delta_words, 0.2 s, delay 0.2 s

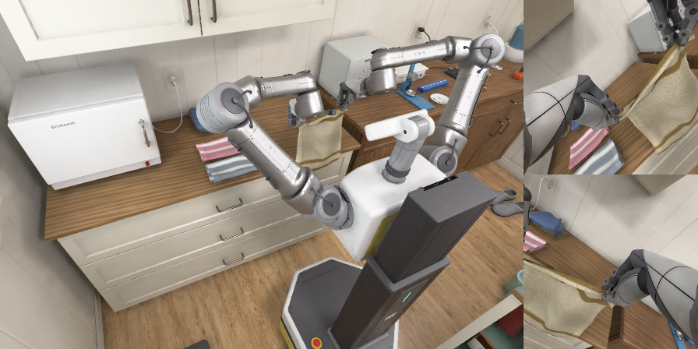R 341 674 1073, -9 98 20, -41 -22 89, 0, tips 17 39 136, 26 54 136, 7 55 136, -11 51 131. L 157 701 983, -4 98 22, 16 22 -96, 0, tips 17 -44 135, 27 -58 136, 7 -57 137, -11 -52 132. Base. Camera 1375, 2 71 71, 100 -3 0

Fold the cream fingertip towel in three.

R left 21 down 24 away 47 tipnear 1 tipright 1t503520493i497489496m500494497r500500500 L left 21 down 23 away 44 tipnear 2 open 1t502483494i497511496m499508496r500500500 B500500500
